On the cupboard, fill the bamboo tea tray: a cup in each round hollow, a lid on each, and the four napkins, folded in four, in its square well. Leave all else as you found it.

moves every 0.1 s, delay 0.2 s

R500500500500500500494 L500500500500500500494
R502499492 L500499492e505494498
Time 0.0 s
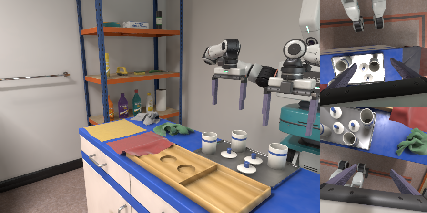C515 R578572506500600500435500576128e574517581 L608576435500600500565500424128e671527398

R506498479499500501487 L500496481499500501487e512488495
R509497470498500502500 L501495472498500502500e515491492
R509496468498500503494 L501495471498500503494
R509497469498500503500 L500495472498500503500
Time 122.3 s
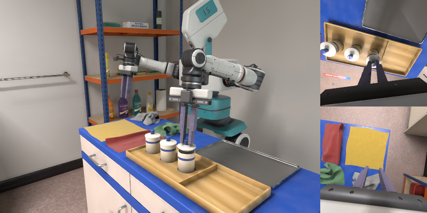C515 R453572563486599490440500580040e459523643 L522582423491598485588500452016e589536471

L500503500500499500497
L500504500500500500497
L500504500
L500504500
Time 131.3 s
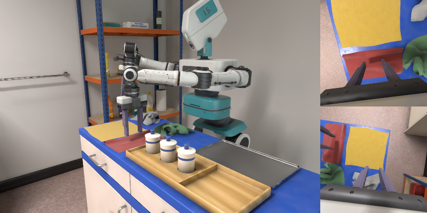C515 R453572563487599489440500580040e459523643 L471600497500600501579500561060e546540499

L502506497
L502508498500500500497
L502510499
L501511499
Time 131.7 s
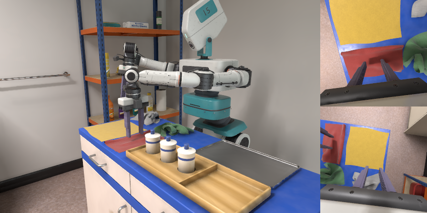C515 R453572563486599490440500580040e459523643 L472602495500600500579500561055e547541497

L500507500
L500502500
hold
hold
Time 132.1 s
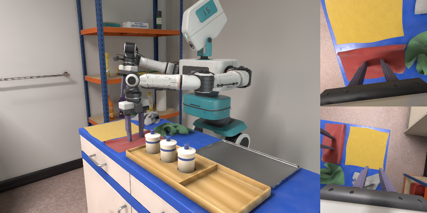C515 R453572563487599490440500580040e459523643 L473606495500600500579500561052e548543496

L500502500
L500506500
L500509500
L500509500
L500507500
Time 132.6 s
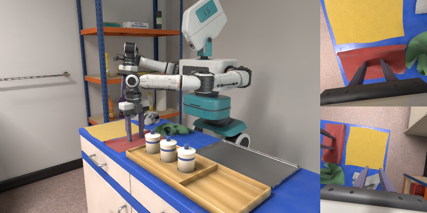C515 R453572563486599490440500580040e459523643 L473607495500600500579500561052e548543496

L500506500
L500505500
hold
L500504500
hold
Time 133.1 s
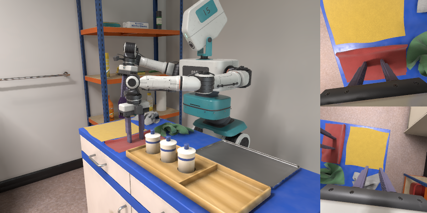C515 R453572563486599489440500580040e459523643 L473608495500600500579500561052e548544496

L500503500
hold
hold
L500503500500500500490
hold
L500504500
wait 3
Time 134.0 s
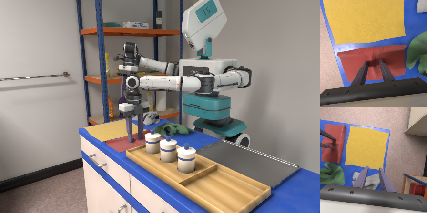C515 R453572563486599489440500580040e459523643 L473608495500600500579500561042e548544496

L500503500500500499490
hold
L500504500500500500500
hold
L500503500500500500490
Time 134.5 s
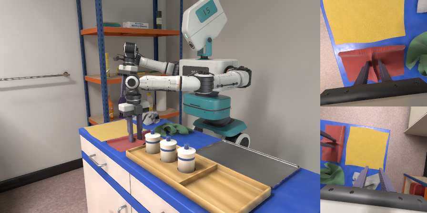C515 R453572563486599489440500580040e459523643 L473608495500600500579500561032e548544496

L500504500
hold
hold
L500504500500500500490
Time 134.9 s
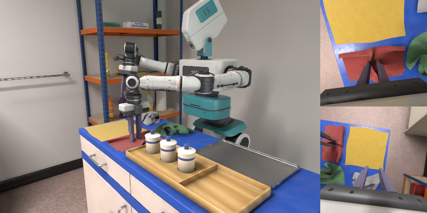C515 R453572563486599489440500580040e459523643 L473608495500600500579500561023e548544496

hold
hold
hold
L500504500500500499493
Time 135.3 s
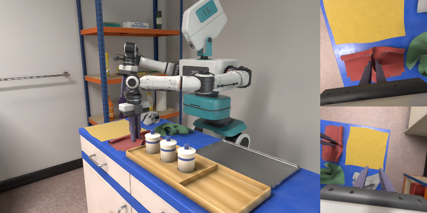C515 R453572563486599489440500580040e459523643 L473608495500600500579500561013e548544496

L500504500500500499493
hold
hold
hold
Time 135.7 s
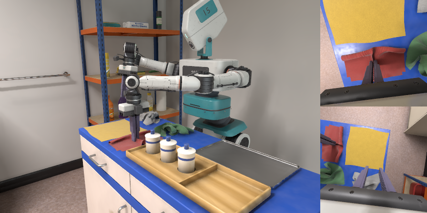C515 R453572563486599489440500580040e459523643 L473608495500600500579500561004e547544496

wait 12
L501505500
hold
L501504500
hold
hold
hold
hold
hold
hold
hold
L501505500
hold
L501504500
hold
hold
hold
hold
hold
hold
L501505500
hold
L501504500
hold
hold
hold
hold
hold
L501505500
hold
hold
L501504500
hold
hold
hold
hold
hold
hold
L500497500500500500500
L500494500
L500490500500500500495
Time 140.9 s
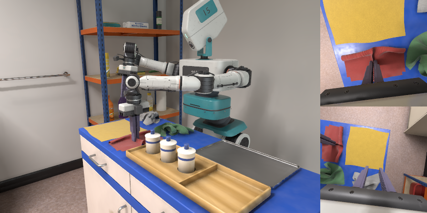C515 R453572563486599489440500580040e459523643 L473608495500600500579500561003e548544496

L501488501
L500486500
L500485500
L500485500501500500500
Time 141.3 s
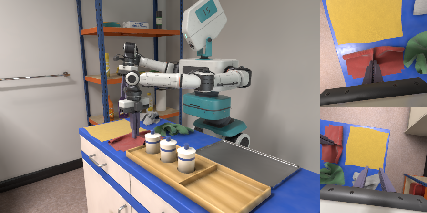C515 R453572563487599490440500580040e459523643 L473604495500600500579500561003e548542496

L500484500
L500484500
L500484500
L501483500499500501500
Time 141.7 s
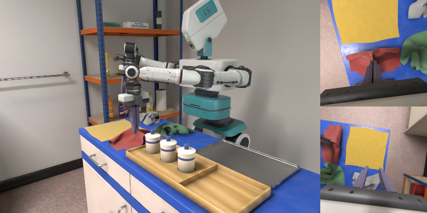C515 R453572563486599490440500580040e459523643 L473596495500600501579500561002e548538497

L501481500
L502481501499500502500
L502480501499500502500
L502479501498500501500
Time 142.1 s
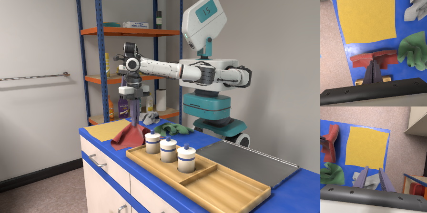C515 R453572563486599490440500580040e459523643 L473588495499600499579501561002e548534497

L502478502499500501500
L503477502499501502500
L504478501499500502500
L502487501499500501500
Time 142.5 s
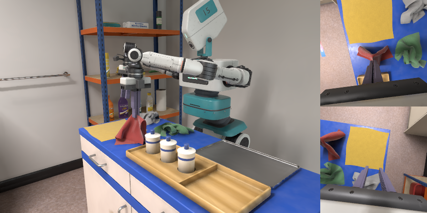C515 R453572563487599490440500580040e459523643 L474579496496600498579505561002e550530496

L500496501
hold
hold
hold
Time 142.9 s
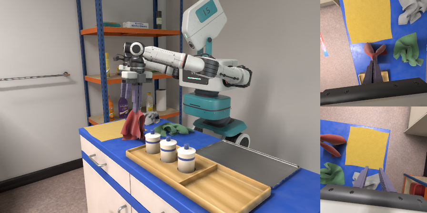C515 R453572563487599490440500580040e459523643 L475574496495600496580507560002e551527495

hold
hold
hold
hold
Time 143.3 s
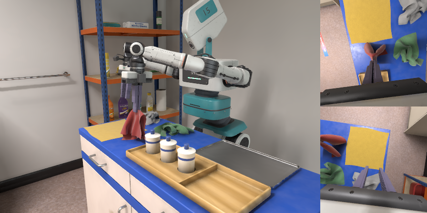C515 R453572563487599490440500580040e459523643 L475574496495600496580506560002e551527495

hold
hold
hold
L499505500
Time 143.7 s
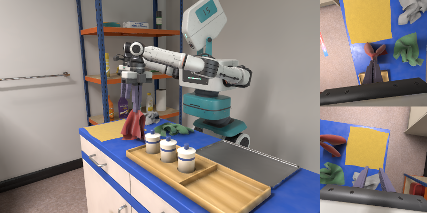C515 R453572563486599490440500580040e459523643 L475574496495600496580506560002e551527495

L498509500
L498511499500500499500
L499511500
L499512500
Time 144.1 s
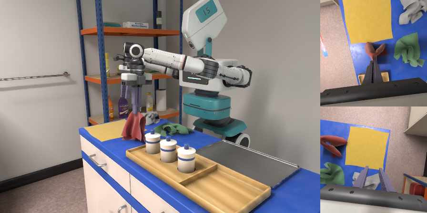C515 R453572563486599490440500580040e459523643 L475577496495600496580506560002e551528495

L499512499501499500500
L499512499501499499500
L499511500
L499512500
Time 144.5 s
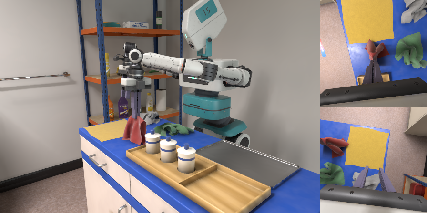C515 R453572563486599490440500580040e459523643 L474581496496600497579505561002e550530495

L499512500
L499512500501500499500
L500512500
L500512499
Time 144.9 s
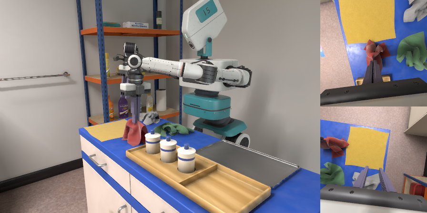C515 R453572563486599490440500580040e459523643 L474587496497600497579504561002e550533495

L500512499
L500512499501500499500
L500513499
L500513499
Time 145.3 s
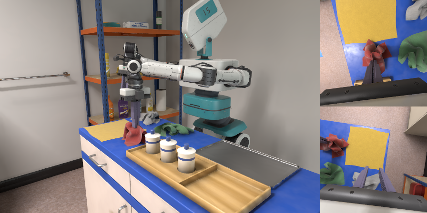C515 R453572563486599490440500580040e459523643 L474592496498600498579503561002e550536495

L500512499
L500512499
L501513499501500499500
L501513499
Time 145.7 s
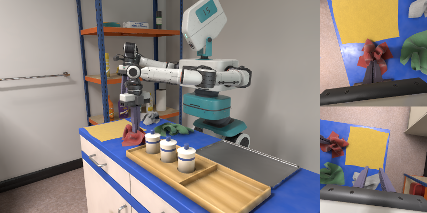C515 R453572563486599490440500580040e459523643 L474597495499600499579502561002e549538495

L500512499
L500508499
hold
hold
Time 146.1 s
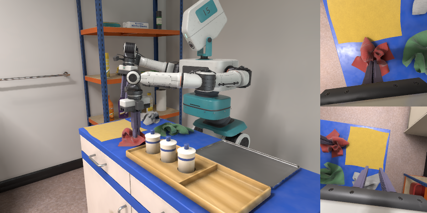C515 R453572563486599490440500580040e459523643 L474603495500600500579500561002e549541495

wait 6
L500500500500500500518
hold
hold
hold
hold
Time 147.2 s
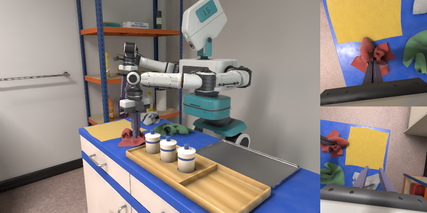C515 R453572563486599490440500580040e459523643 L474604495500600500579501561004e549542495

hold
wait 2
R498500500500506499500 L500492500
R495500500500513498500 L500483500500500500503
R494501500499516497500 L500480501
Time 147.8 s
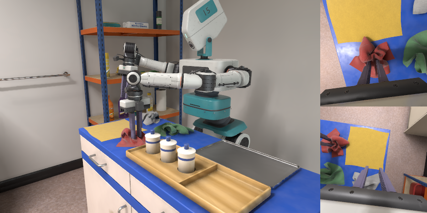C515 R453572563487599490441500581040e459523643 L474603495500600500579500561020e549542495

R494501500499515497500 L500481500500500499505
R494502499499515497500 L500482500
R494502499500515497500 L500484500
R493502499500515498500 L500485500
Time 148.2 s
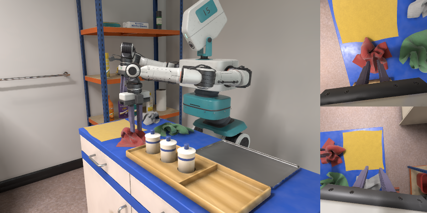C515 R450572563489599491461503592040e459523642 L474595495500600500579500561025e549538496

R493502499499515498500 L500487500500501500503
R493503499499515497500 L500489500
R493503498500515497500 L500491500
R492503498500515498500 L500494500
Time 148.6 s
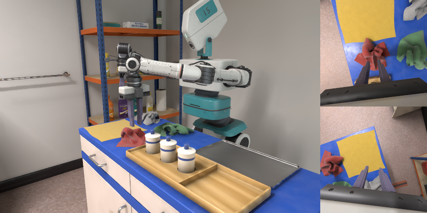C515 R447573563491599493484505599040e459524641 L474589495500600500580500560028e548534497

R492503498499515498500 L500497500501500500503
R491503498499516498500 L498498502502500501500
R490504497500516498500 L496500505503500502500
R489505496501516499500 L494501508503501502500
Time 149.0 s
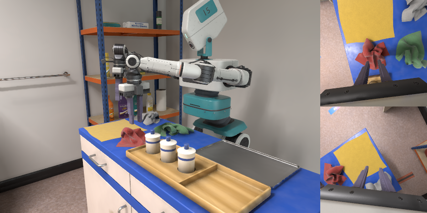C515 R444575562494600494507506600040e459524639 L474586495500600501580500560031e548533498

R489506495501516499500 L491501511503501503500
R488508495500517499500 L488501515504500503500
R487509495500517499500 L486502517504500502504
R486510495500516498500 L485502518503501502500
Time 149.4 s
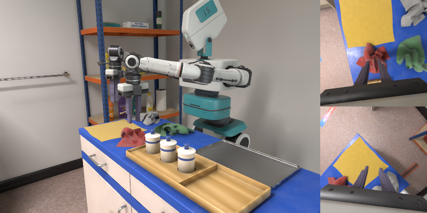C515 R440577560495600497529505596040e459525635 L471586498497600505580500560031e547533498

R486510494500516498500 L484502518503501503505
R487511494500516499500 L484502518503501503500
R489512495501516499500e502501489 L485503518503500503500
R490512496501516499500 L486503517504500503500
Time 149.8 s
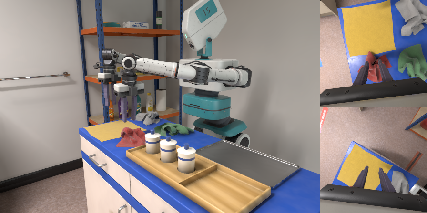C515 R433581558497600498555503583040e459527630 L464587507493599511581499559036e543534503

R492511496500516499500 L487503515504501503500
R494513497500517499500 L489504512503501503500
R496513498500516499500 L492504510503500502503
R499514499500509499500 L495506507502500501500
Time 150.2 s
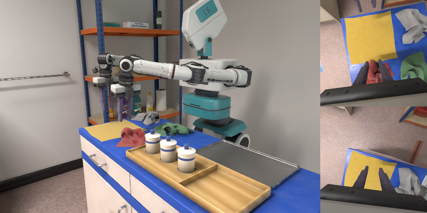C515 R429587556499600500574501567040e460528625 L458589514489598516582500558036e540535508

R500514500 L496508505
R500516501 L496512504
R500518500 L497516504
R500519500 L498520504
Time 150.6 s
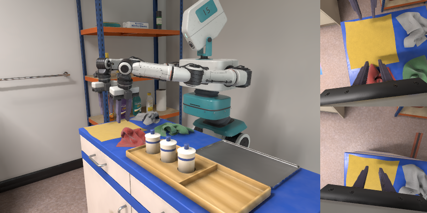C515 R429593556500600500581500558040e460531624 L456592517488597518582499558036e539537510

R500519500 L498521503
R500520500 L498522502
R500519500 L499521501
R500512500 L500513500
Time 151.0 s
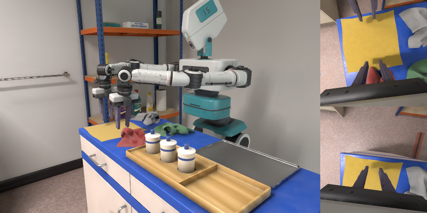C515 R429601556500600500581500558040e459535625 L455600519488598518582499558039e538541511

L500505500
R500500500 L500500500
hold
hold
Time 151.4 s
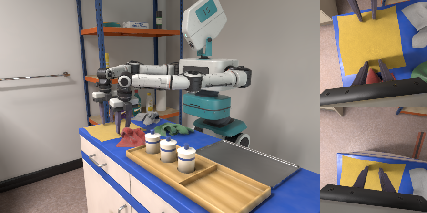C515 R429606556500600500581500558040e459537625 L455605519488597518582500558039e538544511

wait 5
R500503500 L500503500
R500507500 L499506501
R500508500 L499508502
R500507500 L499507502
